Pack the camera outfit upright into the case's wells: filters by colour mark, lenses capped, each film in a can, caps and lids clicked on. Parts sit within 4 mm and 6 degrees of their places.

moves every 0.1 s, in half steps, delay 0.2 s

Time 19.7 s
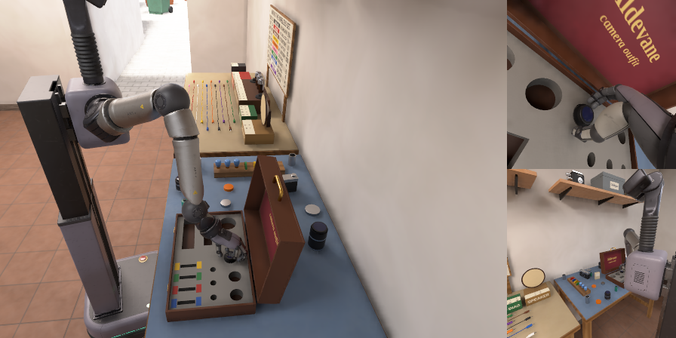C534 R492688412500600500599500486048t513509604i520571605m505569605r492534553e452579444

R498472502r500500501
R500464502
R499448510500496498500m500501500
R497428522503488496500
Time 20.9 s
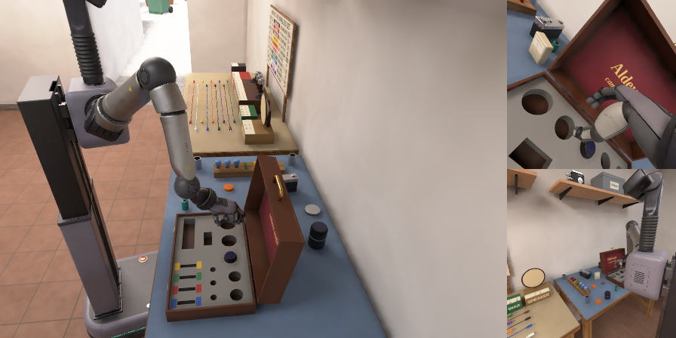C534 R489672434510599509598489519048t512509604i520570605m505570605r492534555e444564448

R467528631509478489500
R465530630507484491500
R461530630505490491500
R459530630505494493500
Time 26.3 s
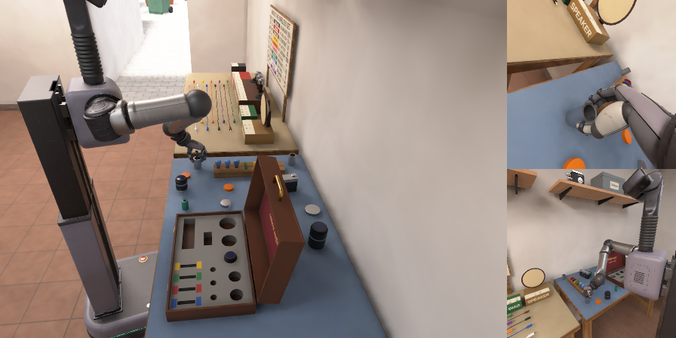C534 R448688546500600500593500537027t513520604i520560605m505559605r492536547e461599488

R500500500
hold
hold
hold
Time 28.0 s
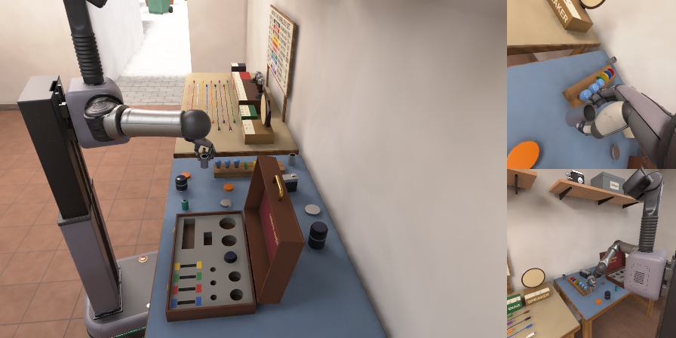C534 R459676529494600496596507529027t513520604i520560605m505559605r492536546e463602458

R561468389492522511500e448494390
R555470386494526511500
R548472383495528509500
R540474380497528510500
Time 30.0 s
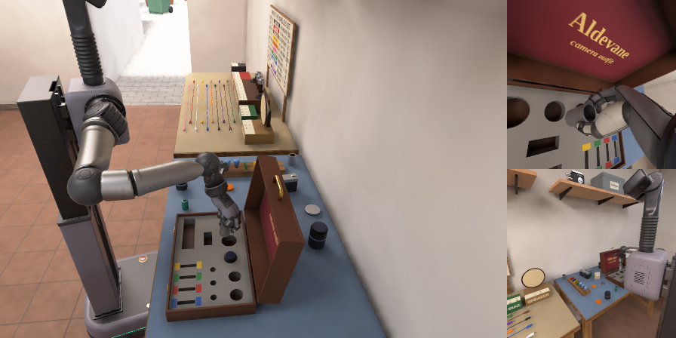C534 R489667421482598511578521441027t513520604i520560605m505559605r492536546e408618401

R529532399497532496500
R525534421497526496500
R516524454498516498500
R507512481
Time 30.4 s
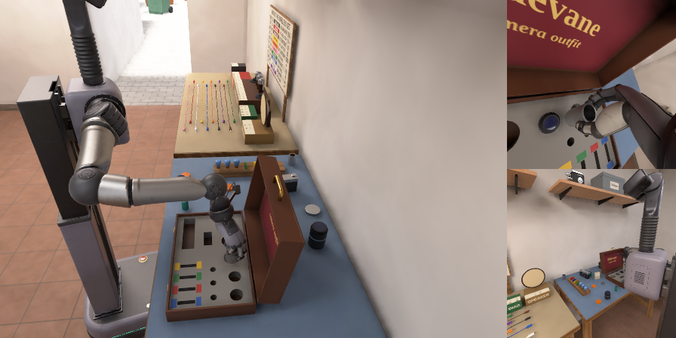C534 R495672400488598514564519425027t513520604i520560605m505559605r492536546e409617402

hold
Rt502514496
hold
hold
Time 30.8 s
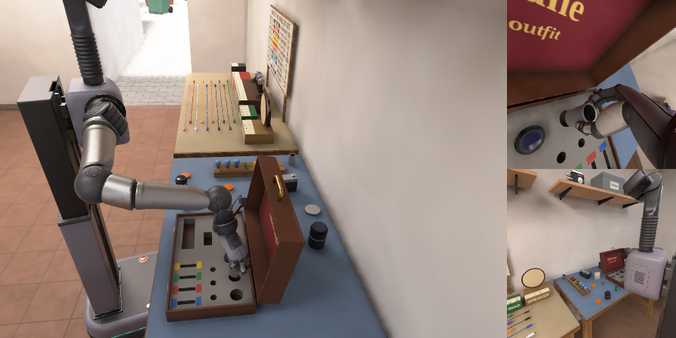C534 R497675394489598514559518421027t513520604i520560605m505559605r492536546e412616402

hold
hold
R499498504
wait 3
R499516504
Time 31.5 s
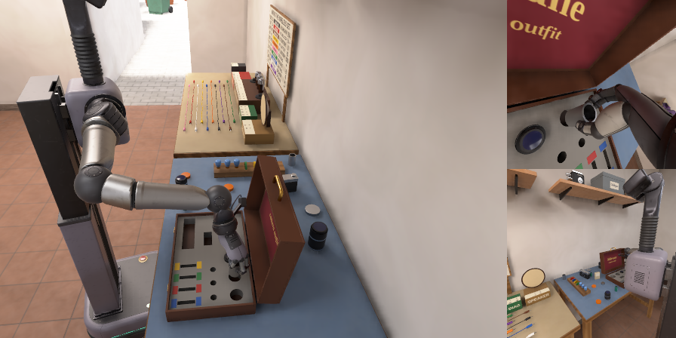C534 R497675394489598514559518421027t513520604i520560605m505559605r492536546e412616402

R499530506
R499532506
R501520504
R504508501500500500500
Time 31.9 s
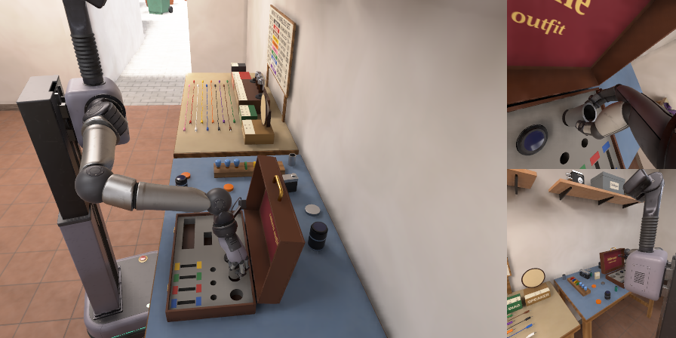C534 R497678394489598514559518421027t513520604i520560605m505559605r492536546e412616402

R504504497
R500504498494500497500
R497506504489500492500
R492514511481500487500
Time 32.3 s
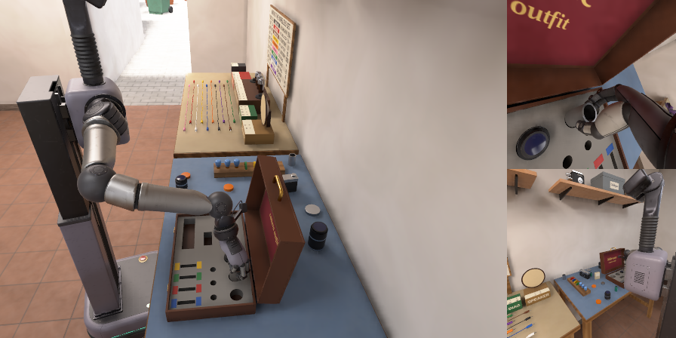C534 R497681394489598514559518421027t513520604i520560605m505559605r492536546e414616402

R490522513478500483500
R490528513482500485500
R493526509489500491500
R497518508
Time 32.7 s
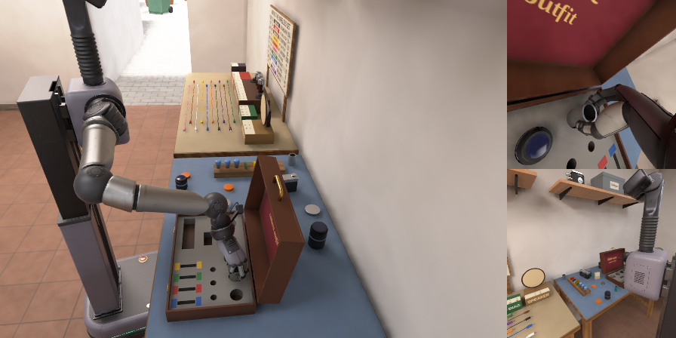C534 R496684395497600503559505420027t513520604i520560605m505559605r492536546e412616402

hold
hold
hold
R500498500t500510498i499494499m500496499
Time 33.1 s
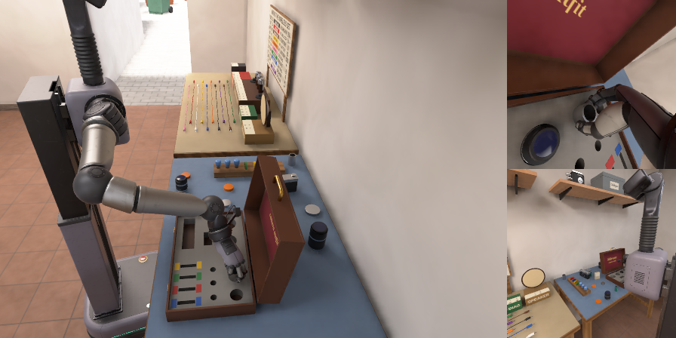C534 R496687396500600500559501420027t513520604i520560605m505559605r492536546e411617402

Rt500503500i500498500m500499500
Rt500499500i500501500m500501500
R500498502t500498500i500502500m500502500
Rt500497500i500503500m500504500
Rt500496500i500504500m500505500
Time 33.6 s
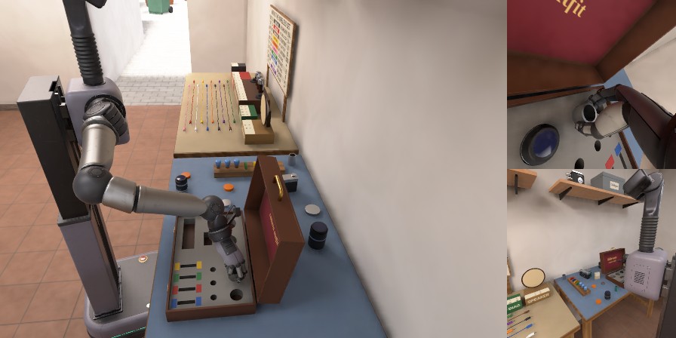C534 R496686396499600501560501420030t513518605i520561605m505560605r492536546e411617402

Rt500495500i500504500m500505500r500499504
Rr500498506
Rr500498507
R500496502
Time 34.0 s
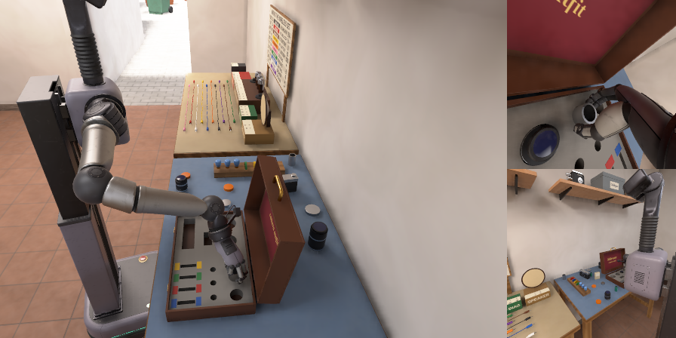C534 R496686396499600501559501420039t513514604i520566605m505566605r492535549e411617402

R500488502r500500503
R500476502
R500462502
R497452508t500501500
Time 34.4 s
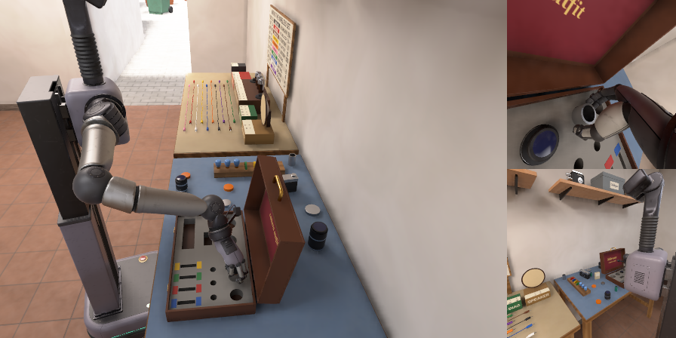C534 R496686396500600501560501420041t513512604i520566605m505567605r492534555e411617402

R489452535t500505500i499498500m500498500
R481460570504502503500t500501500i500498500
R476472604505502505500t500505500i500497500m500497500
R478484622507504505500t500499500i500499500m500499500
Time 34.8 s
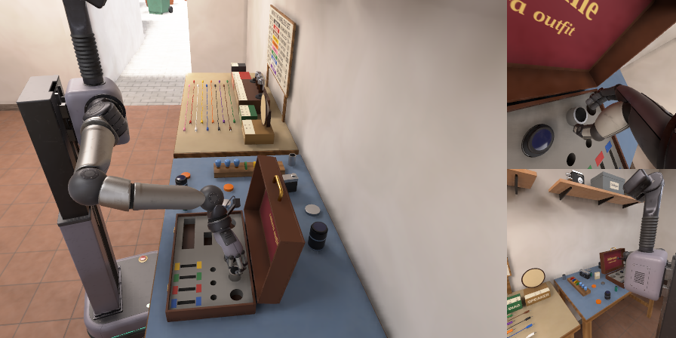C534 R495678399499600501559501420038t513515604i520565605m505566605r492534555e409617401

R479492630507504505500
R481498633507504505500i500501500m500501500
R481498633507502505500
R482498633507502505500
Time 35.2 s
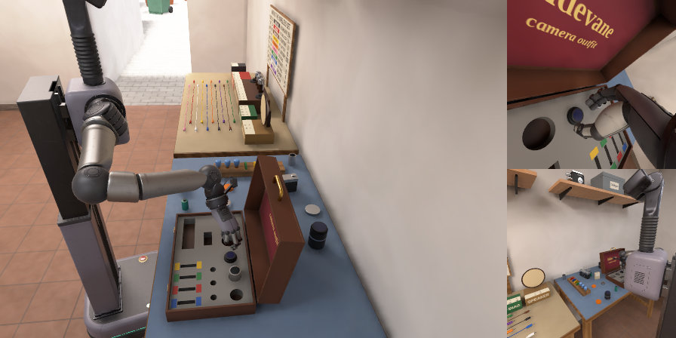C534 R491675419497600505558506418037t513515605i520564605m505564605r492534555e411617402

R482498633507502505500
R482496633507504507500
R482494633
R482492635503502506500
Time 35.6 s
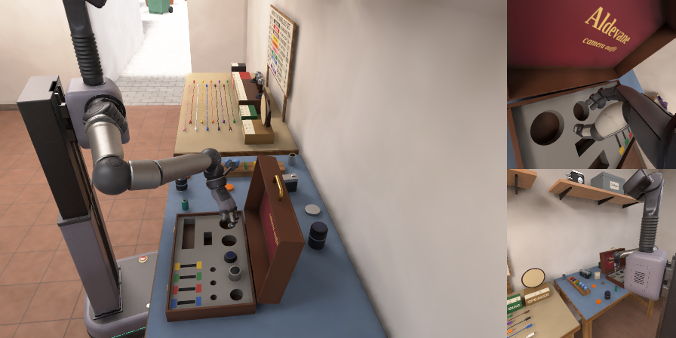C534 R488675442495599509556510418038t513514605i520565605m505565605r492534555e422612405

R482490635503502506500
R482488635
R482486633499500504500
R481488633
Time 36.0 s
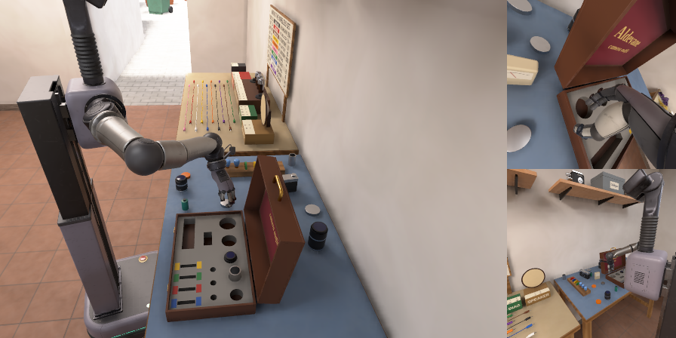C534 R485674465491599511554514417038t513514604i520565605m505565605r492534555e439604415

R480488635496498499500
R480490635496498497500e565488618
R478492634495496495500
R476494634495496495500
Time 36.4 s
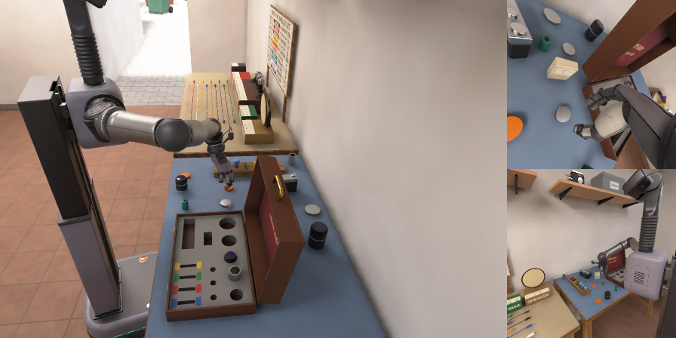C534 R481672488491599509555513417038t513514604i520565605m505565605r492534555e453598434

R476496634493494493500
R476498634493494491500
R474502634493494491500
R473504630493496491500
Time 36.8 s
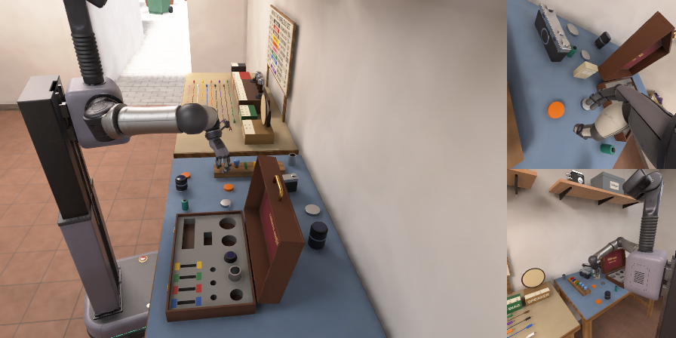C534 R478671511494600505557508418038t513514604i520565605m505565605r492534555e462597457

R473508615495496493500
R474510593497498494500e482502607
R482508558499498496500
R490502527
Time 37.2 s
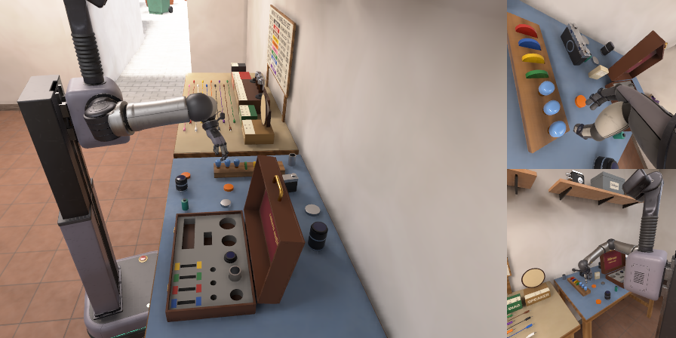C534 R474673533498600500559501419038t513514604i520565605m505565605r492534555e463599481

hold
hold
hold
hold
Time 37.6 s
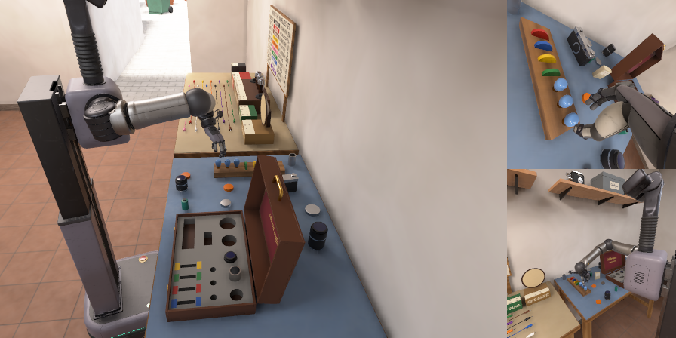C534 R472673538500600500560500420038t513514604i520565605m505565605r492534555e461598489

hold
R498498498
hold
hold
hold
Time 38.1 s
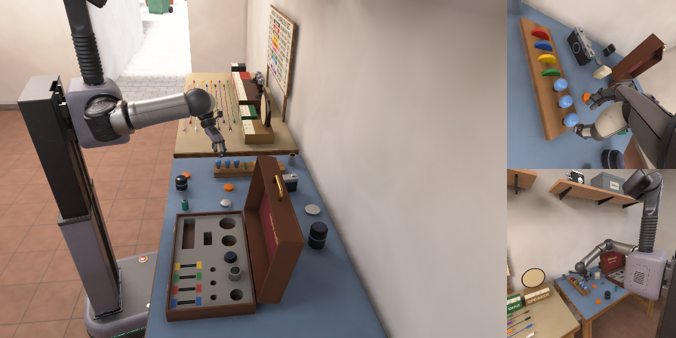C534 R472673538500600500560500420038t513514604i520565605m505565605r492534555e461598489

hold
R496520499t500503500i500499500m500499500
R494540497498500498500t500507499i500497500m500497500r500500499
R492556497t500502500i500499500m500499500r500500501
R496554499t500506499i500497499m500497499r500500499
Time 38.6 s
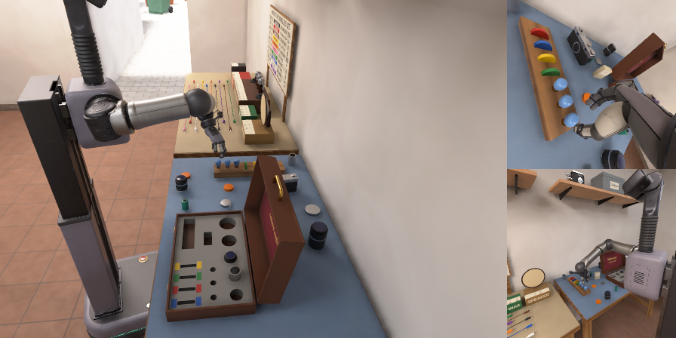C534 R472675537500600500560500420036t513515604i520564605m505564605r492534555e461598489

R496544501t500505500i500493500m500493500r500500501
R498530502t499500500i500498500m500499500
R498516500t500503500i500499500m500498500r500500499
Ri500496500m500496500r500500501
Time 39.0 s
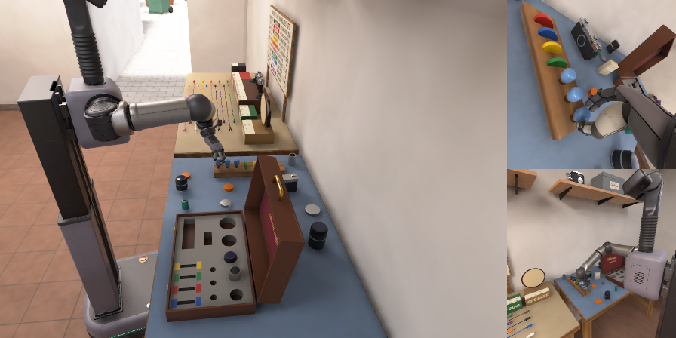C534 R471684537500600499560499420025t513522604i520559605m505559605r492534555e461604491

Rt500503500i500496500m500496500r500500501
Rt500503500i500496500m500496500r500500501
Rt500499500i499500500
Rt500504499i499499500m500499500r500500499
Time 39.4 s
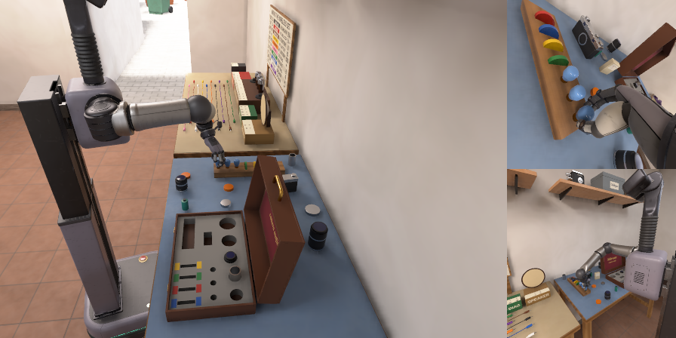C534 R472685537501600499560499420022t513522604i520557605m505556605r492534556e461605492

Rt501509498i499497499m500498499r500500497
Rt501512497i500495499m500497499
Rm500496498r500500497
Ri500494498m500495498
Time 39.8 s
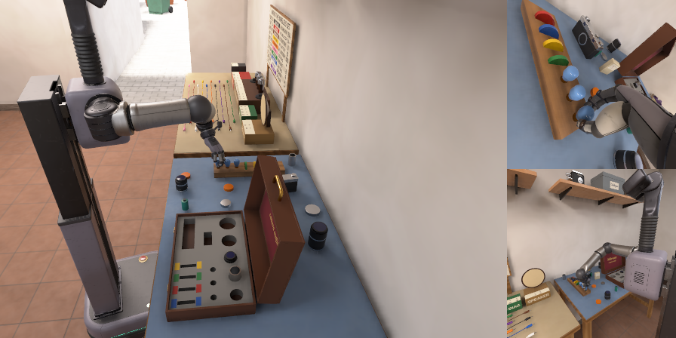C534 R471685537501600499560499420020t513523604i519557605m505556605r492534554e461605492

Rr500500498
Rr500500498
Ri499494499r500500498
R498496502
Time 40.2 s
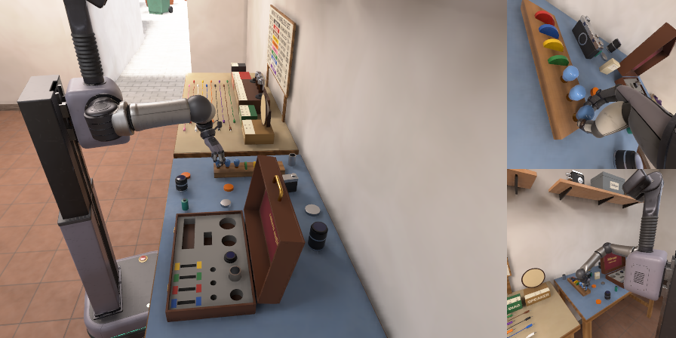C534 R471685537501600499560499420019t513524604i521556605m506555605r492534551e461605492

R498486502r500501498
R498474500
R500458500
R501448494r500501498
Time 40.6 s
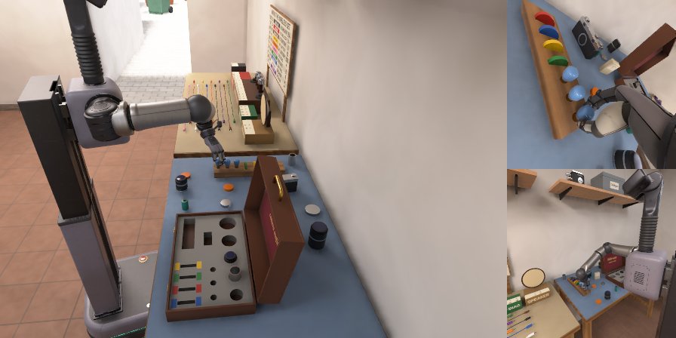C534 R471684537501600499560499420019t513524604i520556605m506555605r492534549e461605492

R503446462502500502500
R504454424503498504500
R509466386507498507500
R513476369507498507500e505470353
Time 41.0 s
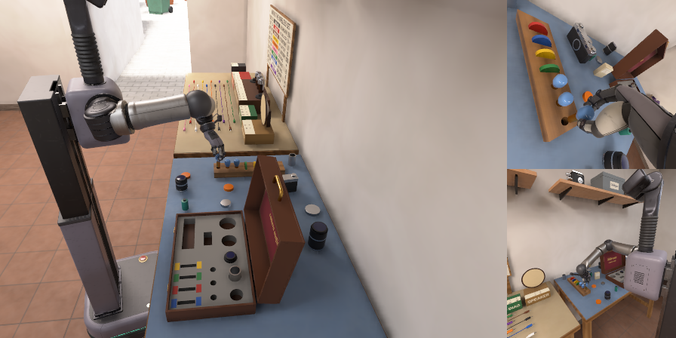C534 R472676534500600500560500420019t513524604i520556605m506555605r492536547e461599489

R514482361509498507500e493480342
R512486362509498507500e479488340
R510488362507498507500e464494344
R510488362507500507500e448502346
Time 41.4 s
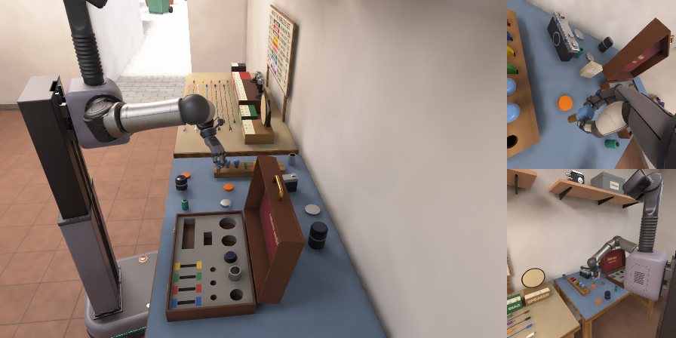C534 R475672512496600505561507421019t513524604i520556605m506555605r492536547e463594465

R508490362505502507500e433512350
R506490362505502505500e416524354
R504490361503504504500e401540360
R504490363504504503500
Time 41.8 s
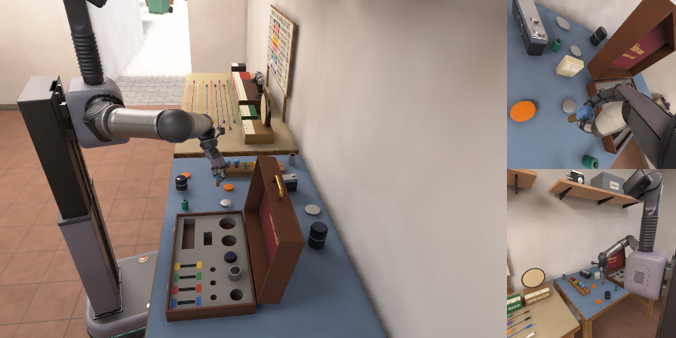C534 R477670488492599510561513422019t513524604i520556605m506555605r492536547e455593437

R502494363504504503500
R502496363504504503500
R502500363502504502500
R502502363502504502500
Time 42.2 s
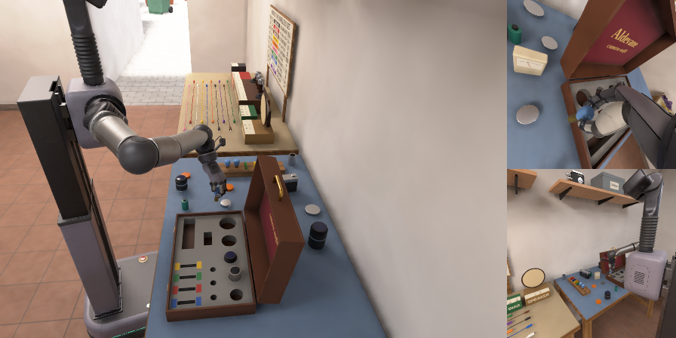C534 R478669463490599513559517421019t513524604i520556605m506555605r492536547e436602414

R502506363502502502500e383582470
R502508361t502510498m499495499r500501500
R502512361502500502500
R504514361502498502500
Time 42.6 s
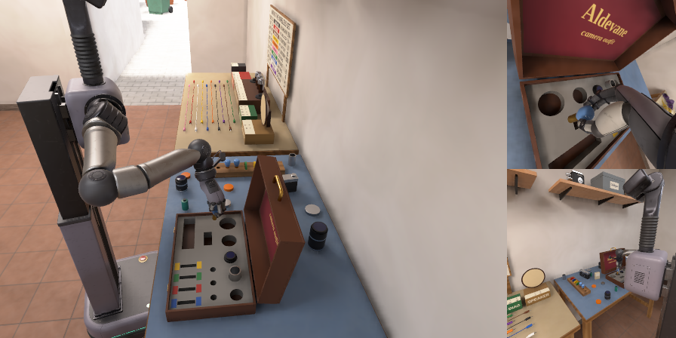C534 R478669439489598516557520420019t513524604i520556605m506555605r492536547e413619403

R506514362502498502500
R508514366502498502500
R510514380502498502500
R511512403
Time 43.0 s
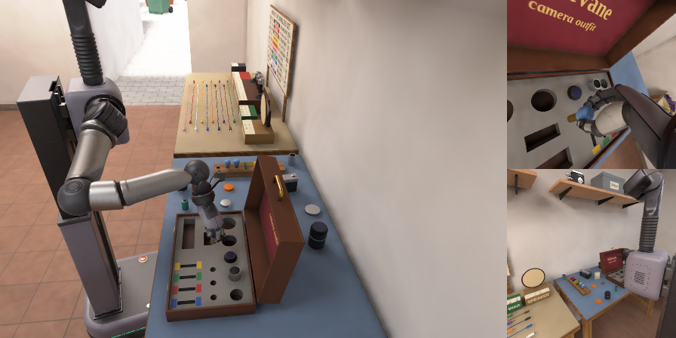C534 R479672415487598518558522421019t513524604i520556605m505555605r492536547e400626402

R508508439
hold
hold
hold
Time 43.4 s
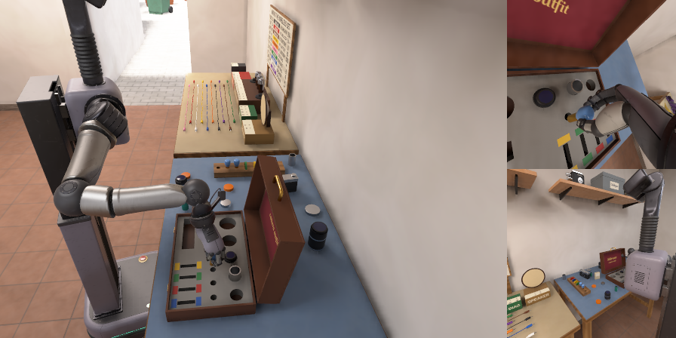C534 R481674399486597519558524422019t513524604i520556605m505555605r492536547e397627402

hold
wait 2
R501498504
hold
R501498504
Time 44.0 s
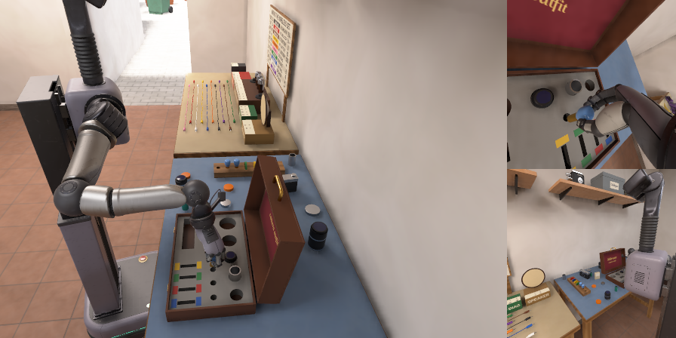C534 R481674399486597518558523422019t513524604i520556605m505555605r492536547e397627402

hold
hold
R501514504
R501526506500500502500
R501528506
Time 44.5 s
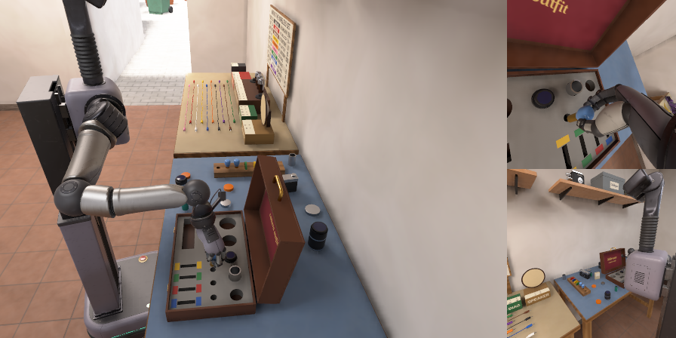C534 R481674399486597518558523422019t513524604i520556605m505555605r492536547e397627402

R501518504
R502508498
R505504495498500500500
R502502500493500495500t500510497
